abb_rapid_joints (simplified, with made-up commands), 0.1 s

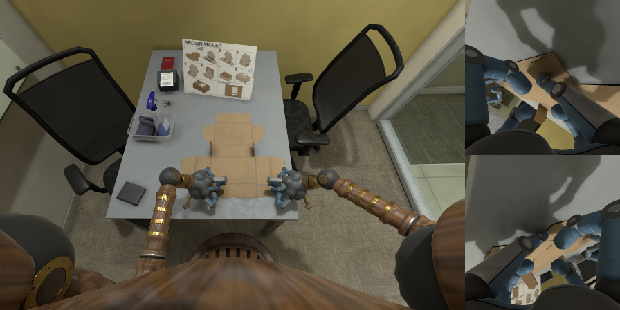R joints 90 51 -135 99 75 -40 -64, 434 -198 14, 11 60 -79, 15 78 61, 14, tips 0 1 178, 35 0 132, 0 34 132, -34 0 132. L joints -6 -18 5 104 39 -78 -81, 429 77 23, 13 -59 -79, -17 78 -61, 13, tips 0 -2 178, 34 0 132, 0 -35 132, -34 0 132. Torso joints 529. Base. Head 1 62. Camera 96 -1 1005, 47 1 -88, 2 -100 0
T_ROB_R: MoveAbsJ [89.8,51.0,-135.3,99.1,75.3,-39.5,-64.2], v10, fine, tool0;
T_ROB_R: g_MoveTo 13.7;
T_ROB_R: Set_thumb [0.0,1.2,178.3];
T_ROB_R: Set_index [34.6,0.2,132.1];
T_ROB_R: Set_middle [-0.1,34.5,132.0];
T_ROB_R: Set_ring [-34.3,0.1,132.0];
T_ROB_L: MoveAbsJ [-6.0,-17.9,4.8,103.7,38.6,-78.3,-81.4], v10, fine, tool0;
T_ROB_L: g_MoveTo 12.7;
T_ROB_L: Set_thumb [0.0,-2.3,177.7];
T_ROB_L: Set_index [34.0,0.0,132.0];
T_ROB_L: Set_middle [0.1,-34.7,132.2];
T_ROB_L: Set_ring [-34.0,-0.1,132.0];
Set_torso [529.5];
Set_base [0.0,0.0,0.0];
Set_head [1.0,62.1];

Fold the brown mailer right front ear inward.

T_ROB_R: MoveAbsJ [89.5,50.8,-135.4,100.1,73.2,-39.6,-61.9], v50, fine, tool0;
T_ROB_R: g_MoveTo 15.2;
T_ROB_R: Set_thumb [0.0,-0.7,179.1];
T_ROB_R: Set_index [34.7,0.2,132.0];
T_ROB_R: Set_middle [0.0,34.6,132.6];
T_ROB_R: Set_ring [-34.4,0.1,131.9];
T_ROB_L: MoveAbsJ [-6.1,-17.9,4.6,103.2,38.1,-77.9,-81.3], v40, fine, tool0;
T_ROB_L: g_MoveTo 33.3;
T_ROB_L: Set_thumb [0.0,18.7,186.7];
T_ROB_L: Set_index [34.1,0.0,132.0];
T_ROB_L: Set_middle [0.1,-34.6,132.0];
T_ROB_L: Set_ring [-34.1,-0.1,132.0];
Set_head [1.1,62.1];
